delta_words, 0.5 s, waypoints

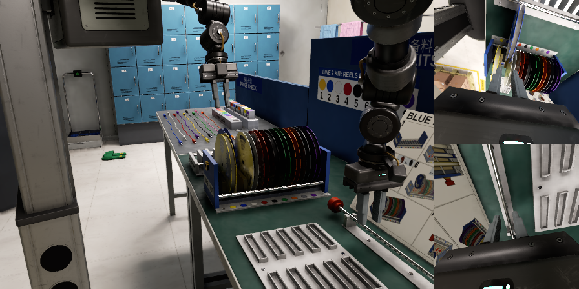R 317 362 651, 0 100 0, -97 0 -25, 26. L 11 167 1015, 9 94 -33, 97 0 26, 20. Base. Camera 413, -1 28 96, 100 3 0

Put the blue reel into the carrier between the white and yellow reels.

R right 0 L left 13 down 26 away 66 tipnear 32 tipright 8 open 14 B500500500
